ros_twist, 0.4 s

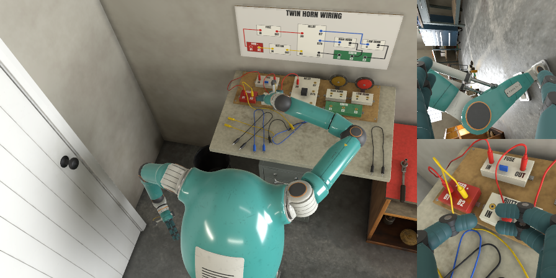R 623 3 957, 64 44 -62, 47 -87 -13, 20, tips 0 -19 130, 12 18 130, -12 18 130. L 24 370 455, -68 -63 -38, 24 29 -93, 126, tips 0 75 145, 12 -74 147, -12 -74 147. Base. Camera -509 -291 2340, 50 29 -82, 29 -94 -16

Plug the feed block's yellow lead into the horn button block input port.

right_twist: {linear: {x: -0.067, y: -0.167, z: -0.021}, angular: {x: -0.35, y: 0.80, z: -0.44}}
right_gripper: {position: 0.020}
right_thumb: {thumb_x: 0.000, thumb_y: 0.000, thumb_z: 0.000}
right_index: {index_x: 0.000, index_y: 0.000, index_z: 0.000}
right_middle: {middle_x: 0.000, middle_y: 0.000, middle_z: 0.000}
left_twist: {linear: {x: 0.000, y: 0.000, z: 0.000}, angular: {x: 0.00, y: 0.00, z: 0.00}}
left_gripper: {position: 0.126}
left_thumb: {thumb_x: 0.000, thumb_y: 0.000, thumb_z: 0.000}
left_index: {index_x: 0.000, index_y: 0.000, index_z: 0.000}
left_middle: {middle_x: 0.000, middle_y: 0.000, middle_z: 0.000}
cmd_vel: {linear: {x: 0.000, y: 0.000}, angular: {z: 0.000}}
